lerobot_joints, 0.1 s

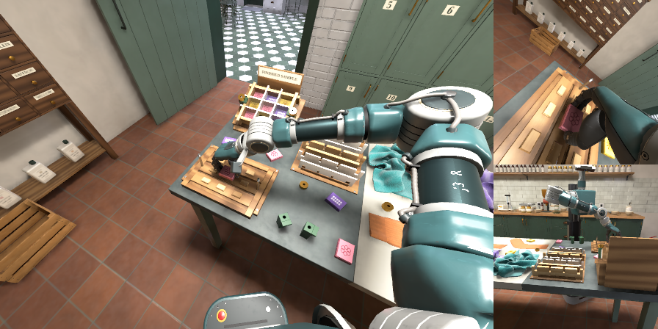R joints 95 37 -112 108 74 -35 22, 507 14 53, 1 0 -100, 53 85 0, 49, tips 15 15 124, 24 79 125, 6 79 125, -9 40 62, -19 36 58. Torso joints 639. Base. Camera 130 -11 554, 62 -6 -78, -10 -99 0
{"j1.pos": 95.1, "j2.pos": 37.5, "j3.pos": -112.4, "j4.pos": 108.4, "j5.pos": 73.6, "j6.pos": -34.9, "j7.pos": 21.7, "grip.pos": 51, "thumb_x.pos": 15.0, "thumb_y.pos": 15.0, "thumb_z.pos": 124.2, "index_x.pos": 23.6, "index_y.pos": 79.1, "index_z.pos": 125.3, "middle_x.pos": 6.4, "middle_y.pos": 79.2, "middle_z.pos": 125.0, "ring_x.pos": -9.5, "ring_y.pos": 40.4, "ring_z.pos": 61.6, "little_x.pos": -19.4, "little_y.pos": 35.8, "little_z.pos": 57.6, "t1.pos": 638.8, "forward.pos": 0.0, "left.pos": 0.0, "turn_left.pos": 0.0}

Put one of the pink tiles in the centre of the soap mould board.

{"j1.pos": 94.9, "j2.pos": 37.5, "j3.pos": -112.3, "j4.pos": 108.4, "j5.pos": 73.2, "j6.pos": -34.7, "j7.pos": 22.1, "grip.pos": 36, "thumb_x.pos": 16.1, "thumb_y.pos": 33.1, "thumb_z.pos": 121.4, "index_x.pos": 22.8, "index_y.pos": 70.6, "index_z.pos": 124.4, "middle_x.pos": 6.3, "middle_y.pos": 70.7, "middle_z.pos": 123.4, "ring_x.pos": -9.6, "ring_y.pos": 40.6, "ring_z.pos": 61.2, "little_x.pos": -18.8, "little_y.pos": 35.8, "little_z.pos": 57.8, "t1.pos": 638.8, "forward.pos": 0.0, "left.pos": 0.0, "turn_left.pos": 0.0}
